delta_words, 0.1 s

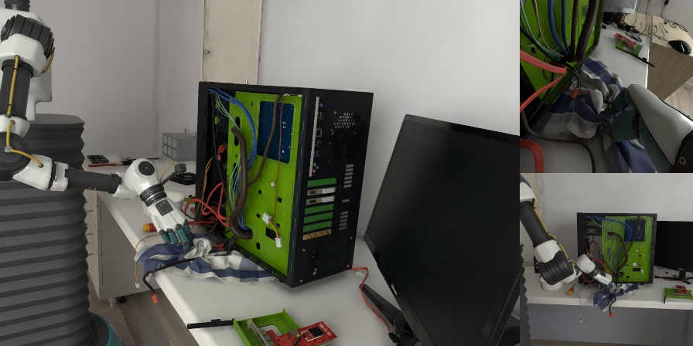R -167 419 974, 33 92 22, 54 0 -84, 0, tips 14 35 126, 25 47 124, 6 51 125, -10 43 56, -22 42 51. Camera 1188, 1 21 98, 100 -6 0

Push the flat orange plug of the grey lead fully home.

R right 11 up 1 near 1 tipaway 1 tipright 2t503525491i497492497m500492496r500500500l501499501
